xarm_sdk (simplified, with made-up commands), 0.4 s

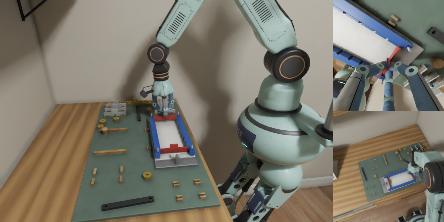R 403 -96 925, -10 4 -99, 1 -100 -4, 0, tips 0 -9 146, 4 5 145, -6 4 145. Base. Camera 524 690 1353, -14 -87 -47, -99 15 2
arm.set_servo_cartesian([403.0, -96.2, 924.6, -177.7, 5.8, 0.9])
arm.set_gripper_position(0)
arm.move_thumb(0.0, -9.4, 145.8)
arm.move_index(4.5, 4.6, 145.3)
arm.move_middle(-5.5, 4.5, 145.3)
base.move(0.0, 0.0, 0.0)

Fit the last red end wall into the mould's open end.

arm.set_servo_cartesian([400.7, -96.5, 916.2, -177.8, 4.5, 0.8])
arm.set_gripper_position(125)
arm.move_thumb(0.0, 12.9, 131.8)
arm.move_index(-18.5, -11.5, 125.3)
arm.move_middle(18.5, -10.6, 124.9)
